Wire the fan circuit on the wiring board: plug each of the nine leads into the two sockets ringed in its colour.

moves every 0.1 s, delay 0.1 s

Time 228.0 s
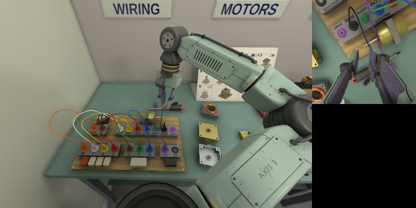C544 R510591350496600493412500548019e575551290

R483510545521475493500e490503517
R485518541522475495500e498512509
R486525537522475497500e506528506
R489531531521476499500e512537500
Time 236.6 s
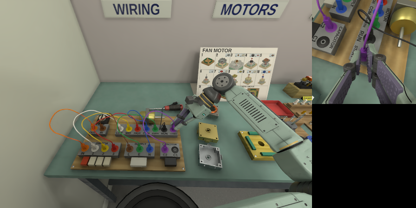C543 R523611333436574481470499595010e591582261

R500498501501500498500
hold
R500498501
R500498501500500500500
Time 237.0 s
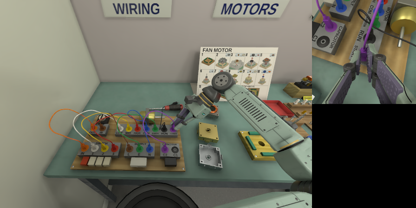C544 R523611333437576481470500595010e591581260

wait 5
R501497501
hold
hold
R500499501
R500500501500500500510
R501500501500500500509
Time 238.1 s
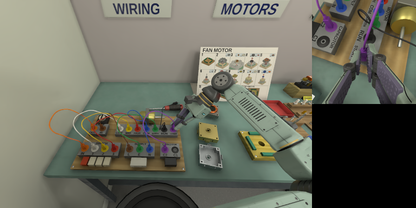C544 R523611333438576480470500595010e591581261

hold
hold
R501499500
R506491502e501493498
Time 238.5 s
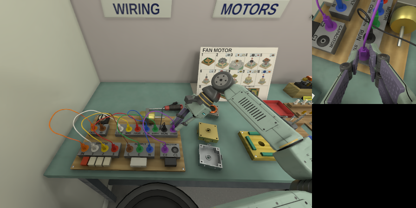C544 R524611333438576480470500595019e591581261

R513480504501500499500e500484499
R520467509502499493500
R523460515504498486500
R514465528506497480500
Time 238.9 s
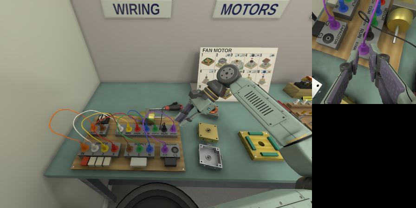C543 R529603335441578481469500595019e590574262

R503475539508496475500
R495486547509496472500e475451543
R492493549509496471500e471455542
R491500550509496471500e467463544
